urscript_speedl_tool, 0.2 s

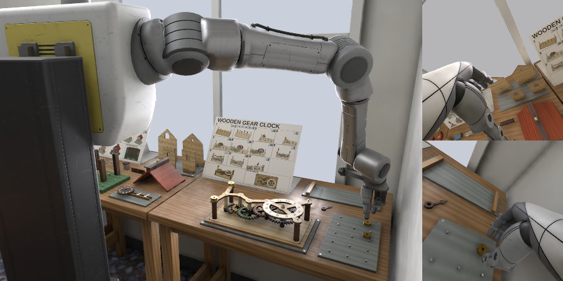R 517 554 977, 0 100 0, 64 0 77, 34, tips 14 25 134, 25 76 135, 6 76 135, -11 44 71. L -284 237 1386, 0 100 0, -33 0 -94, 104, tips 9 10 133, 25 -112 135, 6 -113 135, -11 -113 131. Base. Camera 607, -1 29 96, 100 2 0

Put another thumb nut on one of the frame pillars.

speedl(in_tool([-0.001, 0.002, 0.086, 0.00, 0.00, 0.00]), a=5) # right
rq_move(170) # right
set_thumb([0.000, 0.000, 0.000]) # right
set_index([0.000, 0.000, 0.000]) # right
set_middle([0.000, 0.000, 0.000]) # right
set_ring([0.000, 0.000, 0.000]) # right
speedl(in_tool([0.000, 0.000, 0.000, 0.00, 0.00, 0.00]), a=5) # left
rq_move(0) # left
set_thumb([0.000, 0.000, 0.000]) # left
set_index([0.000, 0.000, 0.000]) # left
set_middle([0.000, 0.000, 0.000]) # left
set_ring([0.000, 0.000, 0.000]) # left
set_base([0.000, 0.000, 0.00])
